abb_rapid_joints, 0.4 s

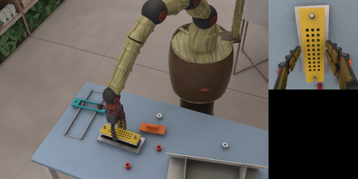R joints 47 37 32 71 0 39 -112, 477 -482 80, -1 0 -100, -91 42 1, 68. Torso joints 409. Base. Camera 1523 -297 1489, -69 -5 -72, 1 100 -8
MoveAbsJ [47.2,37.3,32.5,71.2,0.0,39.1,-112.4], vmax, fine, tool0;
g_MoveTo 67.7;
Set_torso [409.3];
Set_base [0.0,0.0,0.0];

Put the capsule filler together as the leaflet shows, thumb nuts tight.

MoveAbsJ [47.2,36.6,32.4,71.5,0.0,39.5,-112.4], vmax, fine, tool0;
Set_base [0.0,0.1,0.0];
